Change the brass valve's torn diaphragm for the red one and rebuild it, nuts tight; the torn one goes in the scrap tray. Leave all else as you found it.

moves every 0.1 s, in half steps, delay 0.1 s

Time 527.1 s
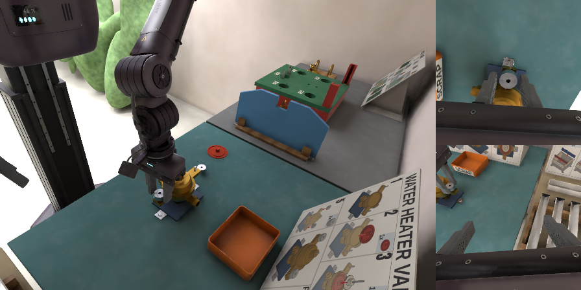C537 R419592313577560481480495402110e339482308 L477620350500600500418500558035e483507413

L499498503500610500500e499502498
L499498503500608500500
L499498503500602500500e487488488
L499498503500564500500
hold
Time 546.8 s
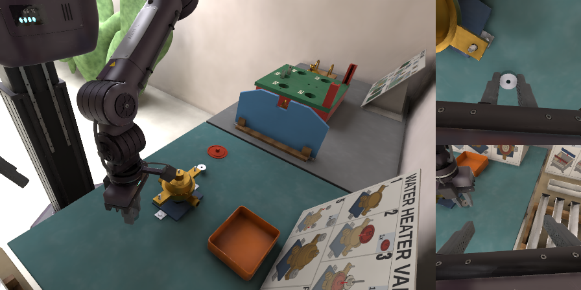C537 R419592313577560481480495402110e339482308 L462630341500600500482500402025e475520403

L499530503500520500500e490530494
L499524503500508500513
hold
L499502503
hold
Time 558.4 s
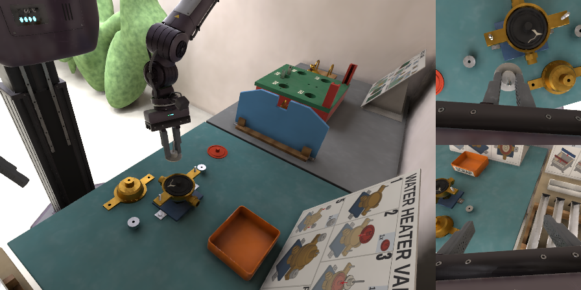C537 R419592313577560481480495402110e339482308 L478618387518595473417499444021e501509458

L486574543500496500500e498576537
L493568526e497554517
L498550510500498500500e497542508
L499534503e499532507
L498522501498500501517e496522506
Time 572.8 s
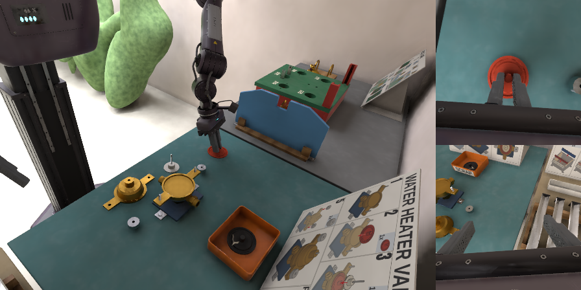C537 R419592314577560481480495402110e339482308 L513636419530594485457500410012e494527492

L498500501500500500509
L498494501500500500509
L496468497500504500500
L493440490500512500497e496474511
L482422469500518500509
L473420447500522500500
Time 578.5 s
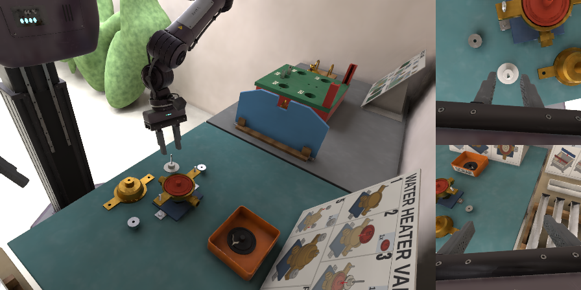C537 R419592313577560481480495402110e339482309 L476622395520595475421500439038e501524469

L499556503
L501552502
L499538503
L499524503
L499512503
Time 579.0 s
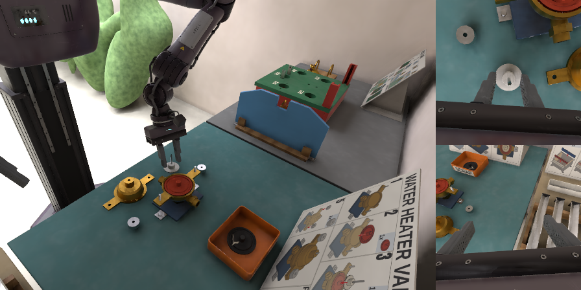C537 R419592313577560481480495402110e339482309 L477635395520595475421501439038e500531467

hold
hold
L498498501498500501494
hold
hold
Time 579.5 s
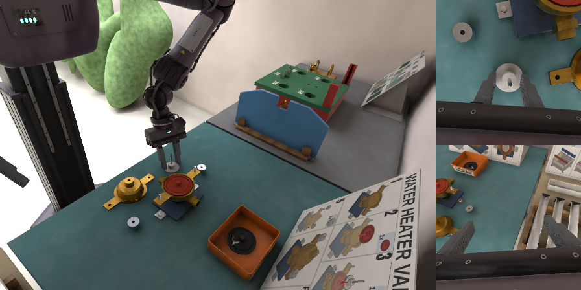C537 R419592313577560481480495402110e339482309 L477637395520595474421500439038e500531467

hold
L499500503500500500494
L499500503500500500494
L499498503500500500494
L500498500500500500494
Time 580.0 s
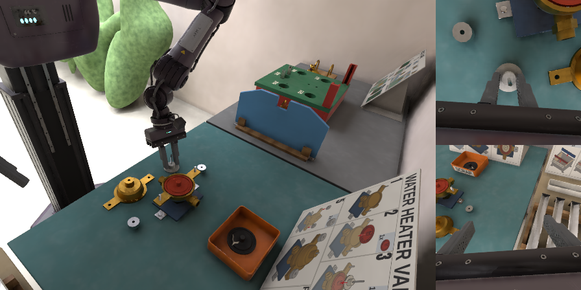C537 R419592313577560481480495402110e339482309 L476637395520595474421500439026e500531467

L500498500500500500494
hold
hold
L499500503499500498494
hold
L499500503500500500500
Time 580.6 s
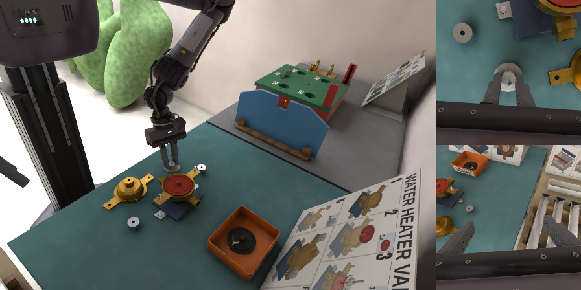C537 R419592313577560481480495402110e339482309 L477637395520595474421500439021e500531467

hold
L498494501
L500470500500502500500
L501442493500504500500e505466502
L508424476500504500500e507454487
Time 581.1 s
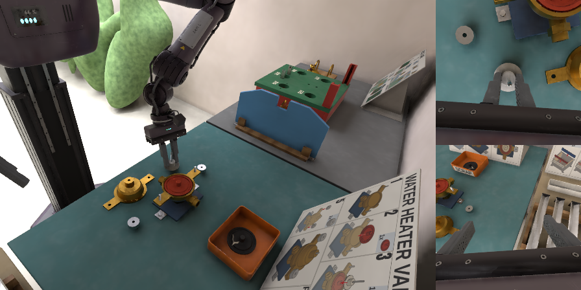C537 R419592313577560481480495402110e339482309 L477632395520595474420500440021e500530468

L513416455500506500500
L518426435500506500500
L524444418500506500500
L527462408500506500500
L527478408499506498500
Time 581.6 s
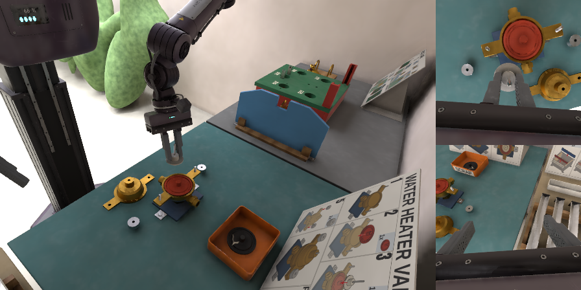C537 R419592313577560481480495402110e339482308 L482614378518595473417500444021e501520459

L522498428499506498500
L515512454
L508510480
L501502497
hold
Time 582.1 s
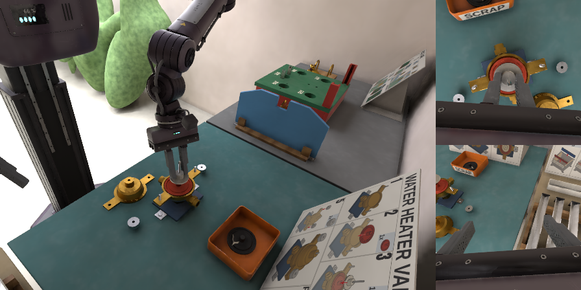C537 R419592313577560481480495402110e339482308 L486614363518594472415500447021e500520446

hold
L499512503
L497522504
L498516505
L500508504
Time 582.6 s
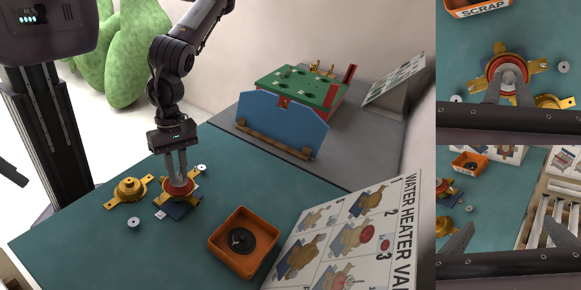C537 R419592313577560481480495402110e339482308 L486617363518594472415500447021e500522446

L499508503
L499514503
L501516502
L499516503
L499508503500502500500
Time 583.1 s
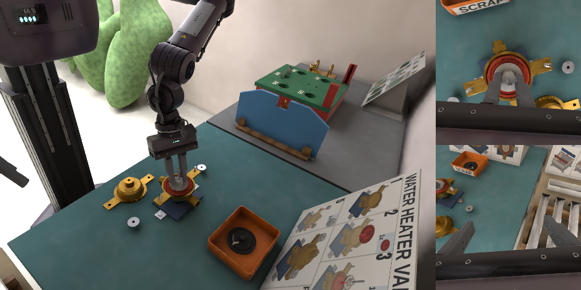C537 R419592313577560481480495402110e339482308 L486621363518594472415500447021e500524446

L499502503
hold
hold
L499502503500500500517
hold
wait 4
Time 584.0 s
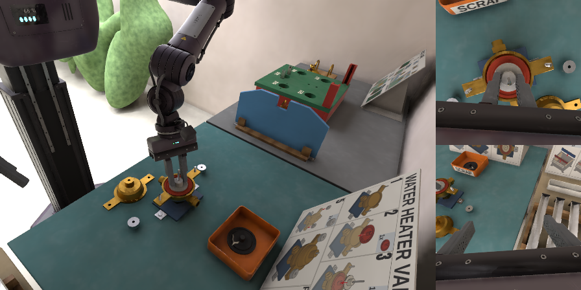C537 R419592313577560481480495402110e339482308 L486622363518594472415500447030e500524445

hold
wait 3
L499476503e503484501
L499450503500500500504e501468502
L501436502
L493436504
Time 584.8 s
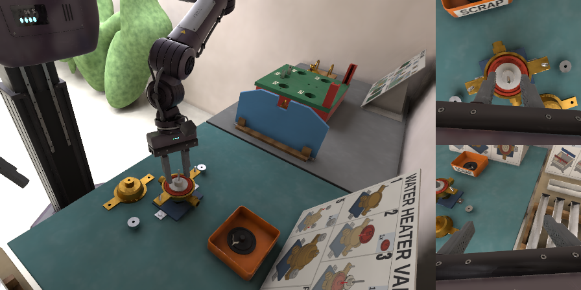C537 R419592313577560481480495402110e339482308 L486617363518594472415500447038e500521446

L463454507
L432476512
L412506513
L405528512
L404542515
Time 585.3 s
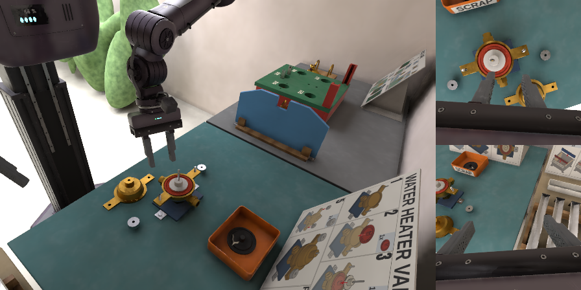C537 R419592313577560481480495402110e339482308 L473608365518594472415500447042e499517443

L413548515e483532444
L435548513e481530454
L459540507
L480522506498500501500
L495506503
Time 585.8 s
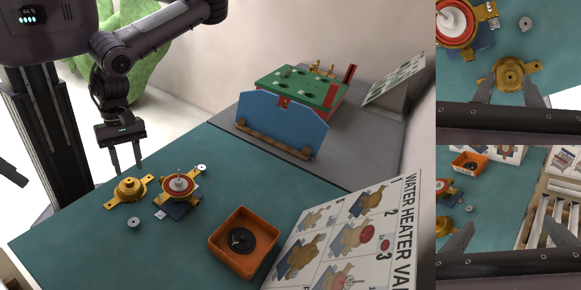C537 R419592313577560481480495402110e339482308 L453620368518594472415501447042e494526430

hold
hold
L501516502
L502534504
L499536503
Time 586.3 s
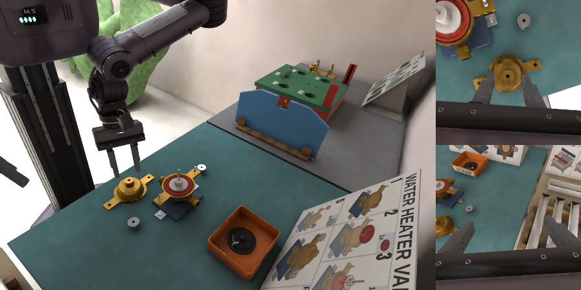C537 R419592313577560481480495402110e339482308 L452622368517594472415500447042e494527430

L499528503
L499522503
L499516503
L499508503
hold
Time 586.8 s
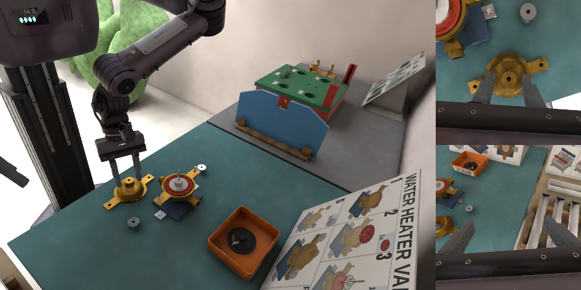C537 R419592313577560481480495402110e339482308 L452630368517594472415500447042e494532429

hold
L499498503500500500460
L499498503500500500460
L501500502500500500460
L501500502500500500464
hold
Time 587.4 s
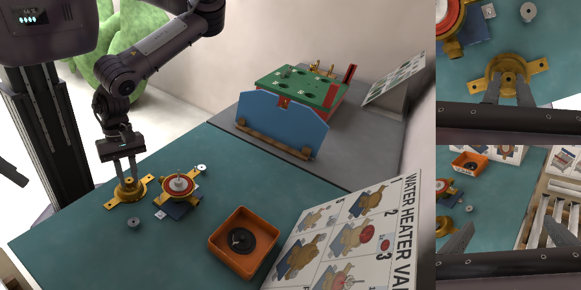C537 R419592313577560481480495402110e339482308 L452631368517594472415500447022e494532429

hold
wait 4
L501472502
L504440503
L509414500
L518400500
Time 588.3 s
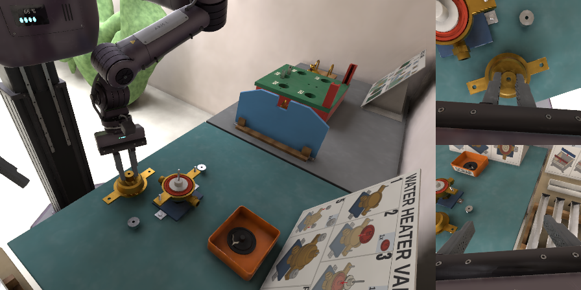C537 R419592313577560481480495402110e339482308 L453622368517594472415500447022e494529430

L532398497e514436524
L549406495e514438540
L570424491e514454549
L584444489e513472552
L595466488e511486548
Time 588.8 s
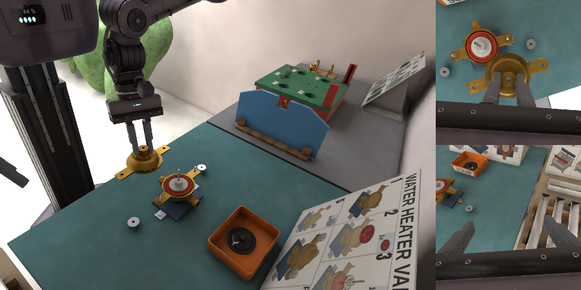C537 R419592313577560481480495402110e339482308 L467599366517595472415500447022e498514439

L593486489e508492543
L571508493
L546520497
L521516501
L504504503
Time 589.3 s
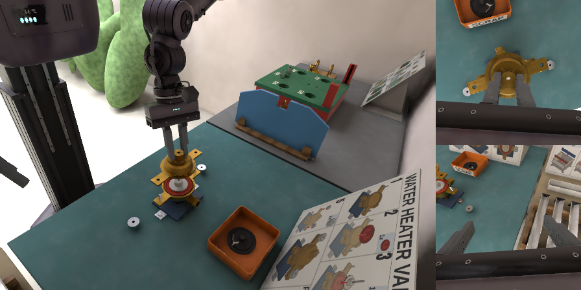C537 R419592313577560481480495402110e339482308 L486600363517595472415500447022e500513449

hold
hold
hold
L499516503
L499532503
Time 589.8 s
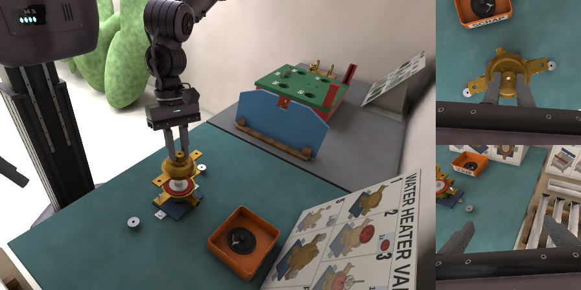C537 R419592313577560481480495402110e339482308 L486600363517594472415500447022e500514449

L497534504
L497526504
L498522505
L499520503
L499520503
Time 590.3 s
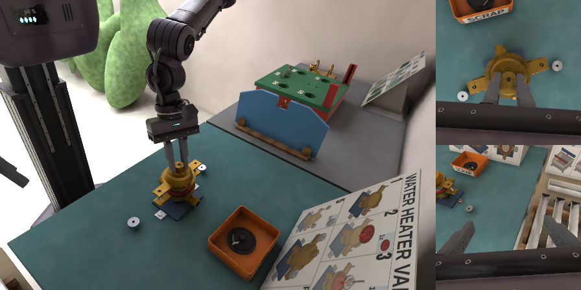C537 R419592313577560481480495402110e339482308 L486609363517594472415500447022e500518448

L499520503
L499520503
L500518504
L500510504
L499500503
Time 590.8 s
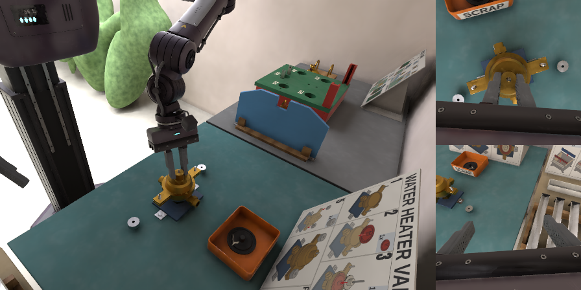C537 R419592313577560481480495402110e339482308 L486615363517594472415500447022e500522447

hold
hold
L499502503500502500520
hold
L499502503500500500500
hold
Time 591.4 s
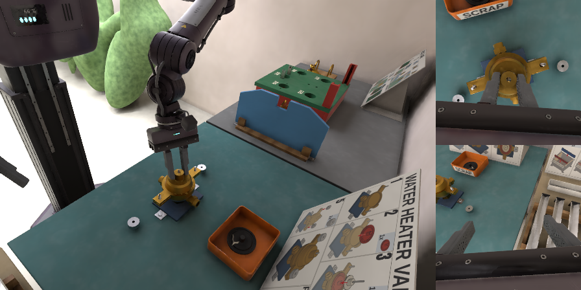C537 R419592313577560481480495402110e339482308 L486615363517594472415500448033e500522447

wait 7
L502498504
hold
hold
hold
L497478504500498500496
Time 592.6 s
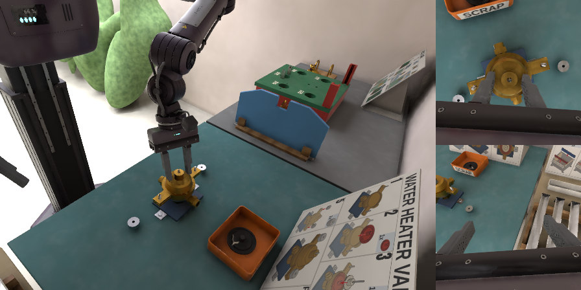C537 R419592313577560481480495402110e339482308 L486615363517594472415500448042e500522447

L497458508501494502500
L493462530507484505500
L490480555511476508500
L495500565512470510500
L504516570512470510500e505502522
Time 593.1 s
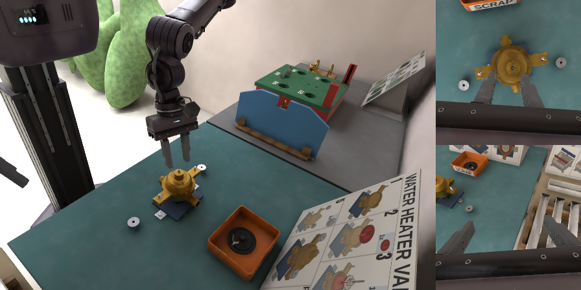C537 R419592313577560481480495402110e339482308 L485608369517596478421500439038e501519450

L511526566512470510500e503506523
L518530562510470511500e502512530
L527532558509470513500
L537534551509470513500
L541538542508470512500
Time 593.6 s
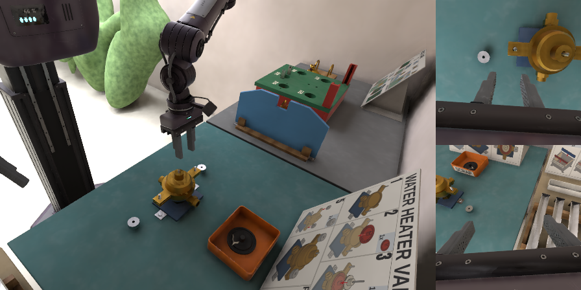C537 R419592313577560481480495402110e339482308 L489615386511599492442499418038e501521458

L546538533508470512500
L539538523505474511500
L529534512503480510500
L514520506503488505500
hold
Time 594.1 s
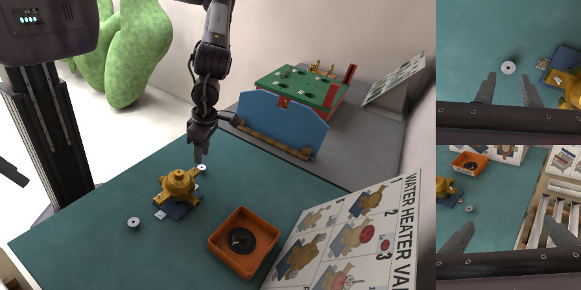C537 R419592313577560481480495402110e339482308 L500626394500600500465500406038e501526462

hold
hold
hold
L498518501
L498536501
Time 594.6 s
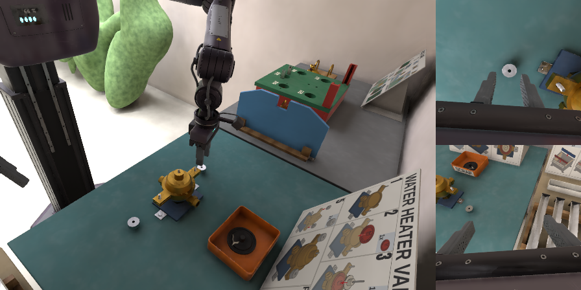C537 R419592313577560481480495402110e339482308 L500627394500600500467500406038e501527461

L498538501
L501530502
L501522502
L499516503
hold
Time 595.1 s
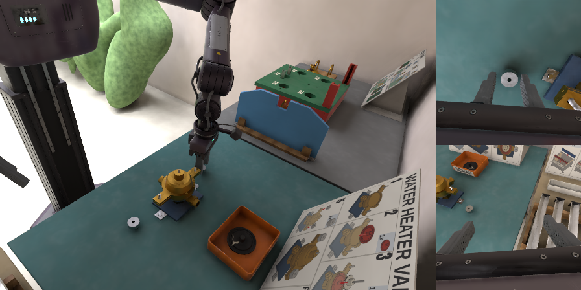C537 R419592313577560481480495402110e339482308 L500636394500600500466500406038e500531459

L498502501
hold
L499500503500500500462
hold
hold
hold
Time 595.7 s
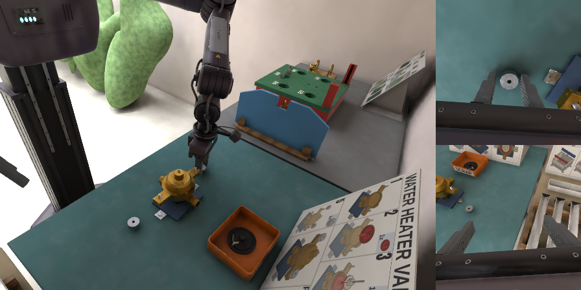C537 R419592313577560481480495402110e339482308 L500637394500600500466500406038e500532459

hold
L500498500
hold
hold
L499498503
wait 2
L498482501500488500500
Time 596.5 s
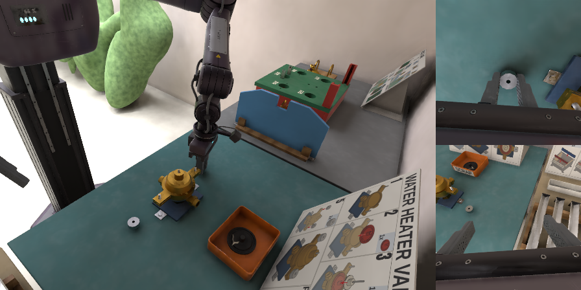C537 R419592313577560481480495402110e339482308 L500637394500600500466500406025e500532459

L498464501500476500500
L500458500500470500500e503480505
L497458499500466500500
L496458497500462500500
L496460493500462500500
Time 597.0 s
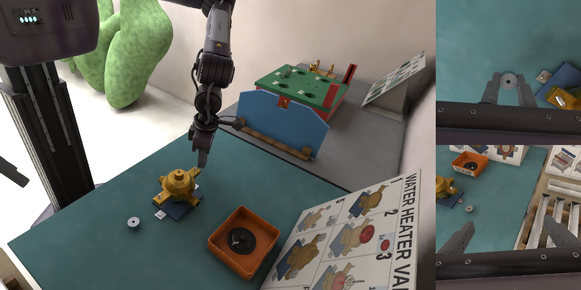C537 R419592313577560481480495402110e339482308 L500629393500600500488500401025e501528460

L496462488500464500500
L495462485500464500500e502480486
L493464481500462500500e502472477
L493468477500462500500e501470470
L493472472500464500500e501466466
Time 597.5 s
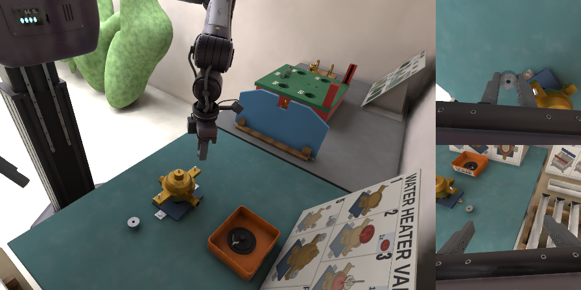C537 R419592313577560481480495402110e339482308 L499618389500600500524500403025e501524458

L492476471500464500500e496470462
L491482469500464500500e494474458
L490488467500464500500e493478456
L491500469500464500500e494494462
L493512477498460501500e495510473
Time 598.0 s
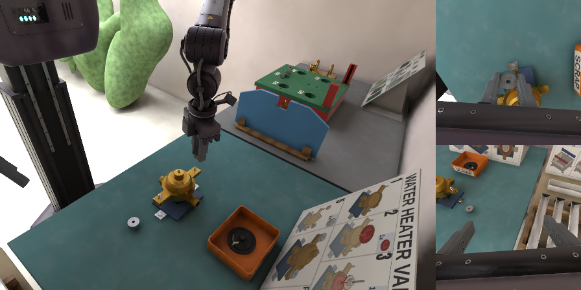C537 R419592313577560481480495402110e338482308 L497613381500600500556500417025e500516449

L496510488498442501500
Re500502500 L499502498498430501500e500512496
L500500504500452500500
L498498505500482500500
hold
